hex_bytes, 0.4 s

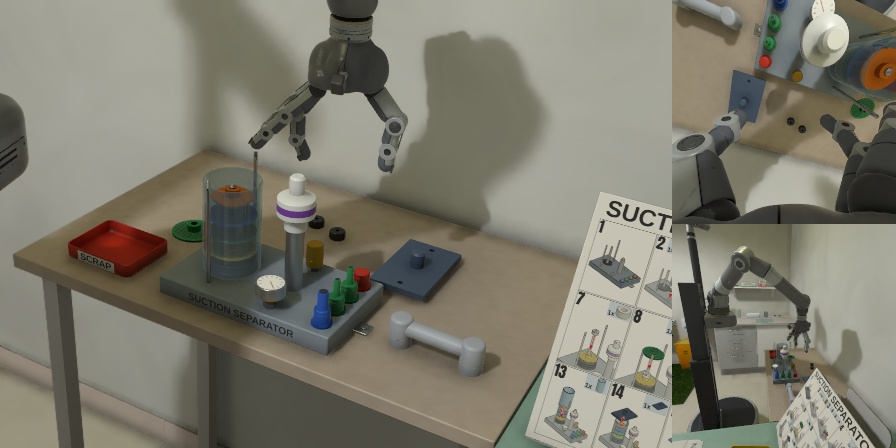R 46 565 1288, 2 100 1, -97 1 23, 102, tips 0 -63 176, 30 125 157, 0 61 178, -30 124 157. Base. Camera 782, 3 47 88, 100 -6 0

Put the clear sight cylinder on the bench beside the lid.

9BFC006D47EE80A673545800800800800800800800800800800800800800800800
